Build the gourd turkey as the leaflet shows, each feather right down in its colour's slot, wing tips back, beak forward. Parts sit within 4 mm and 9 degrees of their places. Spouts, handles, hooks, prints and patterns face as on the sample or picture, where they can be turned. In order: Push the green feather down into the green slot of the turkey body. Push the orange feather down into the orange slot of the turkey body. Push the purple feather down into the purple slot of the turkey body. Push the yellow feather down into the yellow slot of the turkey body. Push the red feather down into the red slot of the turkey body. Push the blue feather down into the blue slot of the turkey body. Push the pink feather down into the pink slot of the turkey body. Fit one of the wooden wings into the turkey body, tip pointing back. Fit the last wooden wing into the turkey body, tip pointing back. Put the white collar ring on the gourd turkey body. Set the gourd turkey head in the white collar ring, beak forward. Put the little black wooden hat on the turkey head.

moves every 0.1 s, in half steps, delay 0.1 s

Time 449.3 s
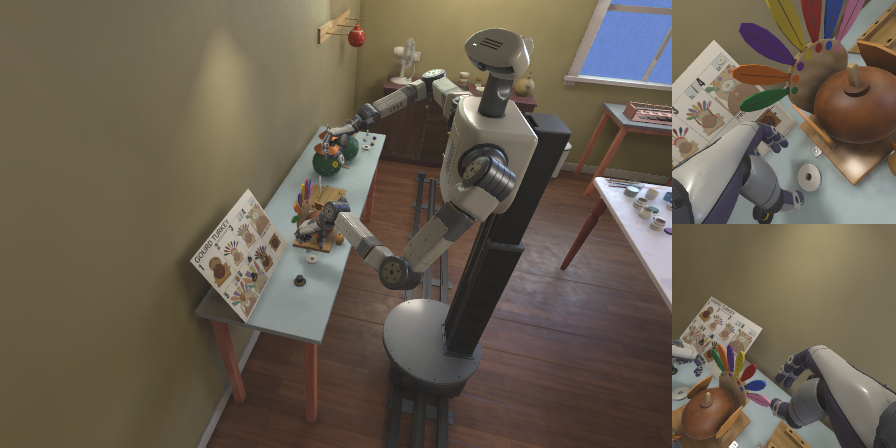C539 R500674583472588463407466489022t515528624i524565625m506566625r490540566l479539559e607617640 L484732508500600500592499460065t515493625i524413626m506413625r490460566l479461560e552685428

L500530500
hold
hold
hold
hold
L499512498
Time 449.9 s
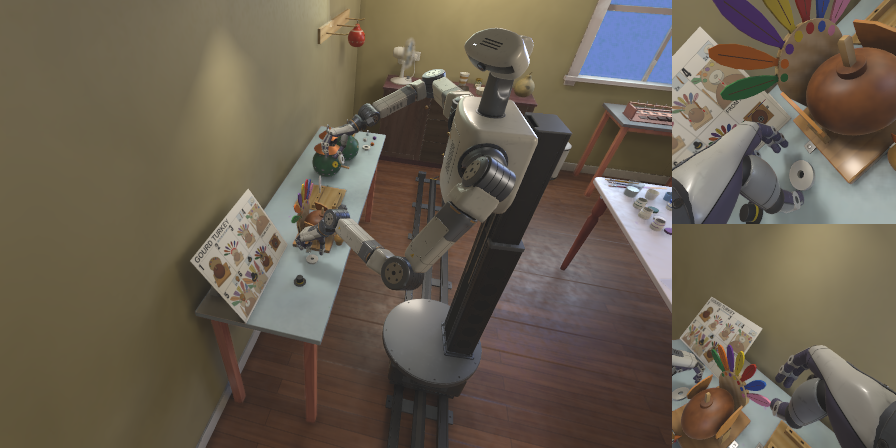C539 R500674583472588463407466489022t515528624i524565625m506566625r490540566l479539559e607617640 L484738508500600500592500460065t515493625i524413626m506413625r490460566l479461560e554686430

L499526498
L499542498
L500548500t500496500i500503500m500505500
L500544500
L500534500i500503500
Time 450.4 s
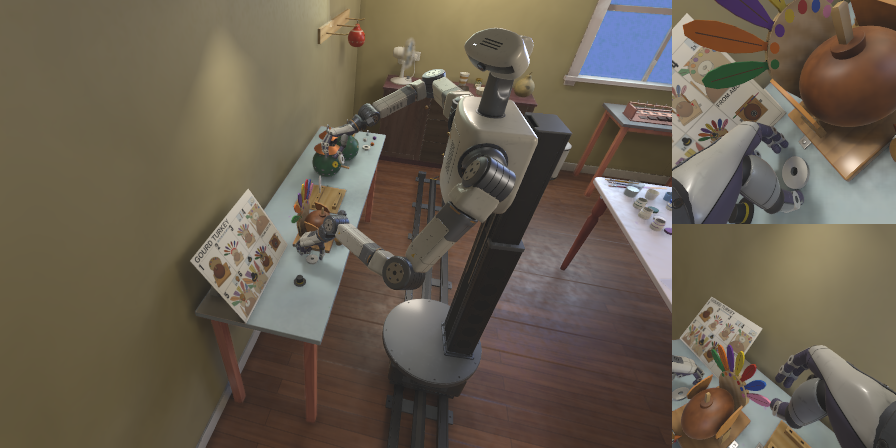C539 R500674583472588463407466489022t515528624i524565625m506566625r490540566l479539559e607617640 L484745508500600500592500460062t515492625i523414626m506415625r490460566l479461560e555687431

L500520500t500501500i500499500m501500500
Lt500496500i500501500m500502500r500500499l500500499
Lt500499500i500503500m500501500r500501500l501500500
Lt500497500i500502500m500502500r500500499l500500499
Lt501493499i500504499m500505499r500500498l500500498
